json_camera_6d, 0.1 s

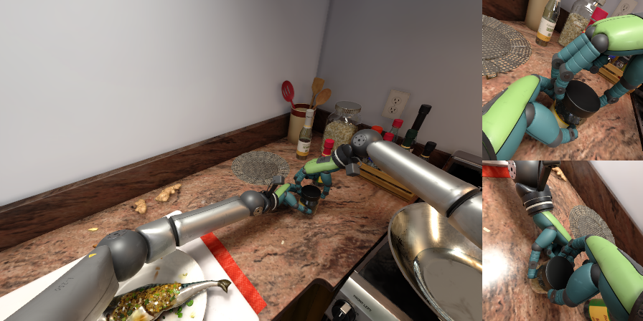R 225 99 693, 1 83 55, -89 -25 38, 56, tips 15 10 125, 24 81 126, 6 81 126, -10 40 66, -21 39 59. L 219 142 724, 87 46 17, -13 55 -82, 54, tips 15 -11 125, 24 -79 126, 6 -79 126, -10 -43 55, -22 -42 50. Camera 1470, 0 -83 -56
{"right": {"position": [0.225, 0.099, 0.693], "rotation": [-0.456, 0.496, -0.739, -0.890, -0.247, 0.384], "gripper": 0.056, "thumb": [0.015, 0.010, 0.125], "index": [0.024, 0.081, 0.126], "middle": [0.006, 0.081, 0.126], "ring": [-0.010, 0.040, 0.066], "little": [-0.021, 0.039, 0.059]}, "left": {"position": [0.219, 0.142, 0.724], "rotation": [0.468, -0.699, -0.541, -0.128, 0.552, -0.824], "gripper": 0.054, "thumb": [0.015, -0.011, 0.125], "index": [0.024, -0.079, 0.126], "middle": [0.006, -0.079, 0.126], "ring": [-0.010, -0.043, 0.055], "little": [-0.022, -0.042, 0.050]}}

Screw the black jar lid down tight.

{"right": {"position": [0.225, 0.100, 0.694], "rotation": [-0.721, 0.391, -0.572, -0.693, -0.401, 0.600], "gripper": 0.039, "thumb": [0.019, 0.055, 0.112], "index": [0.022, 0.059, 0.122], "middle": [0.005, 0.061, 0.119], "ring": [-0.010, 0.040, 0.063], "little": [-0.020, 0.040, 0.056]}, "left": {"position": [0.219, 0.142, 0.724], "rotation": [0.467, -0.700, -0.540, -0.127, 0.551, -0.824], "gripper": 0.039, "thumb": [0.019, -0.059, 0.109], "index": [0.021, -0.052, 0.119], "middle": [0.006, -0.052, 0.117], "ring": [-0.010, -0.042, 0.056], "little": [-0.022, -0.042, 0.051]}}
